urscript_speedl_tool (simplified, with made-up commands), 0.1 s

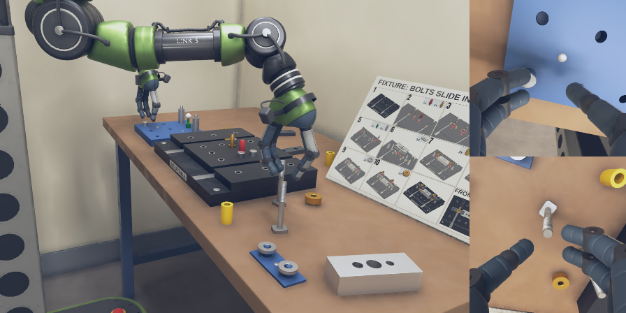R 112 280 745, 0 100 0, -79 0 62, 26, tips 0 -22 146, 12 21 146, -12 21 146. L -268 346 1371, 2 100 -1, 62 -2 -78, 34, tips 0 26 146, 12 -24 146, -12 -24 146. Base. Camera 413, 2 33 94, 100 -5 0

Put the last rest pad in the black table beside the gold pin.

right: speedl(in_tool([0.000, 0.000, 0.000, 0.00, 0.00, 0.00]), a=5)
right: rq_move(201)
right: set_thumb([0.000, 0.000, 0.000])
right: set_index([0.000, 0.000, 0.000])
right: set_middle([0.000, 0.000, 0.000])
left: speedl(in_tool([-0.002, -0.015, 0.002, 0.00, 0.00, 0.00]), a=5)
left: rq_move(186)
left: set_thumb([0.000, 0.000, 0.000])
left: set_index([0.000, 0.000, 0.000])
left: set_middle([0.000, 0.000, 0.000])
set_base([0.000, 0.000, 0.00])
